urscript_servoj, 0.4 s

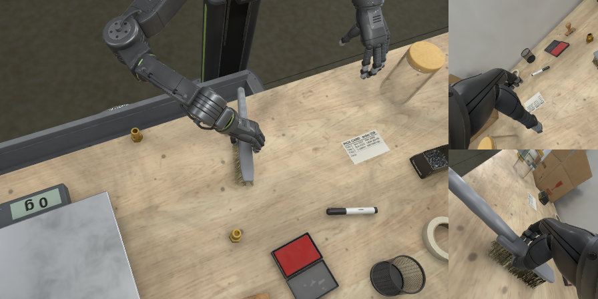R joints 58 62 -54 95 102 -65 -48, 532 -266 955, 10 3 -99, 34 94 6, 36, tips 13 14 104, 18 63 105, 4 63 105, -10 64 102, -23 64 92. L joints 142 10 -120 92 -74 64 -106, 523 -21 1185, 0 0 -100, -100 0 0, 81, tips 13 10 103, 18 -89 104, 3 -89 105, -11 -90 102, -24 -88 86. Torso joints 706. Camera 879 -550 1779, -38 24 -89, 40 91 8
servoj([1.0193, 1.0856, -0.9494, 1.6504, 1.7778, -1.1430, -0.8435]) # right
rq_move(141) # right
set_thumb([0.013, 0.014, 0.104]) # right
set_index([0.018, 0.063, 0.105]) # right
set_middle([0.004, 0.063, 0.105]) # right
set_ring([-0.010, 0.064, 0.102]) # right
set_little([-0.023, 0.064, 0.092]) # right
servoj([2.4852, 0.1777, -2.0883, 1.6021, -1.2929, 1.1113, -1.8507]) # left
rq_move(0) # left
set_thumb([0.013, 0.010, 0.103]) # left
set_index([0.018, -0.089, 0.104]) # left
set_middle([0.003, -0.089, 0.105]) # left
set_ring([-0.011, -0.090, 0.102]) # left
set_little([-0.024, -0.088, 0.086]) # left
set_torso([0.706])

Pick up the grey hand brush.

rq_move(195) # right
set_thumb([0.013, 0.021, 0.104]) # right
set_index([0.018, 0.059, 0.104]) # right
set_middle([0.004, 0.060, 0.104]) # right
set_ring([-0.010, 0.057, 0.102]) # right
set_little([-0.023, 0.057, 0.092]) # right
